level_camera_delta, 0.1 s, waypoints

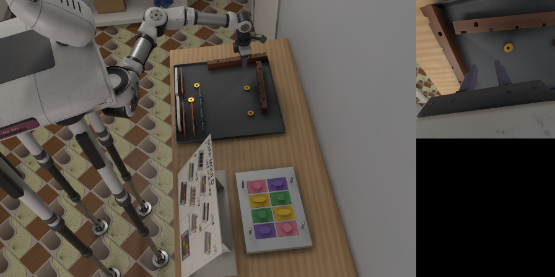R 77 1222 1258, 1 100 0, 16 0 -99, 39. Base. Camera 1336, -6 82 57, 100 7 0

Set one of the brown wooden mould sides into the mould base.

R481507563499492501500 B500500500
